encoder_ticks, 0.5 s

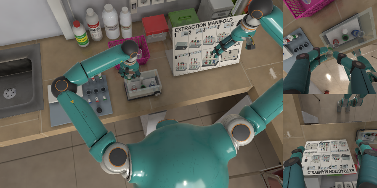R joints 133 94 -75 103 121 -115 -44, 386 -334 386, 0 1 -100, 0 100 1, 126, tips 0 -75 146, 12 74 147, -12 74 147. L joints 114 55 -76 103 -79 93 -47, 470 104 185, 1 5 -100, -50 -87 -5, 12, tips 0 16 145, 12 -13 147, -12 -13 146. Torso joints 433. Base. Camera -47 169 1156, 38 -10 -92, -23 -97 1
3564,3116,1198,3216,3429,735,1542,126,0,-75,146,12,74,147,-12,74,147,3342,2677,1183,3225,1153,3102,1519,12,0,16,145,12,-13,147,-12,-13,146,433,0,0,2048

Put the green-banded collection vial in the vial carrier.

3564,3116,1198,3216,3430,736,1543,126,0,-75,146,12,74,147,-12,74,147,3337,2543,1144,3181,1136,3053,1928,0,0,8,142,12,-7,144,-12,-7,144,433,0,0,2048
